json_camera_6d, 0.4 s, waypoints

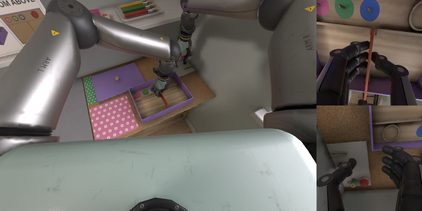R 138 -281 672, 0 43 90, -91 38 -18, 50, tips 0 -35 145, 23 33 147, 0 33 147, -23 32 147. L 11 -86 679, -11 41 91, 89 -36 27, 0, tips 0 10 145, 23 -7 146, 0 -7 146, -23 -7 146. Base. Head -4 64. Camera 652, 0 -44 -90
{"right": {"position": [0.138, -0.281, 0.672], "rotation": [0.424, 0.817, -0.391, -0.906, 0.384, -0.179], "gripper": 0.050, "thumb": [0.000, -0.035, 0.145], "index": [0.023, 0.033, 0.147], "middle": [0.000, 0.033, 0.147], "ring": [-0.023, 0.032, 0.147]}, "left": {"position": [0.011, -0.086, 0.679], "rotation": [-0.436, -0.839, 0.324, 0.893, -0.360, 0.270], "gripper": 0.000, "thumb": [0.000, 0.010, 0.145], "index": [0.023, -0.007, 0.146], "middle": [0.000, -0.007, 0.146], "ring": [-0.023, -0.007, 0.146]}, "base": [0.000, 0.000, 0.000], "head": [-0.064, 1.115]}

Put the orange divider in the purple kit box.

{"right": {"position": [0.138, -0.281, 0.672], "rotation": [0.424, 0.817, -0.391, -0.906, 0.385, -0.179], "gripper": 0.050, "thumb": [0.000, -0.035, 0.145], "index": [0.023, 0.033, 0.147], "middle": [0.000, 0.033, 0.147], "ring": [-0.023, 0.033, 0.147]}, "left": {"position": [0.015, -0.079, 0.673], "rotation": [-0.437, -0.839, 0.323, 0.893, -0.363, 0.266], "gripper": 0.000, "thumb": [0.000, -0.013, 0.132], "index": [0.023, 0.005, 0.140], "middle": [0.000, 0.005, 0.140], "ring": [-0.023, 0.005, 0.140]}, "base": [0.000, 0.000, 0.000], "head": [-0.064, 1.115]}
